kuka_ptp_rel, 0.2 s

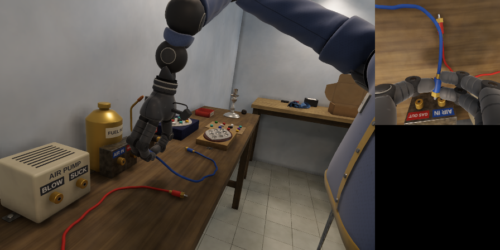R joints 119 15 -115 123 -59 7 111, 611 57 882, 13 7 -99, 10 99 8, 6, tips 0 -15 157, 15 13 159, -15 13 159. Torso joints 561. Base. Camera 314 532 1136, 37 -89 -28, -91 -41 9

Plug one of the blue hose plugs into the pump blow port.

PTP_REL {A1 2.22, A2 -0.12, A3 2.86, A4 7.37, A5 1.32, A6 -10.10, A7 6.93}
GRIP(0.0)
SET_thumb({thumb_x 0.0, thumb_y 2.8, thumb_z -1.8})
SET_index({index_x 0.0, index_y -2.2, index_z -0.7})
SET_middle({middle_x 0.0, middle_y -3.1, middle_z -1.7})
SET_torso({t1 0.9})
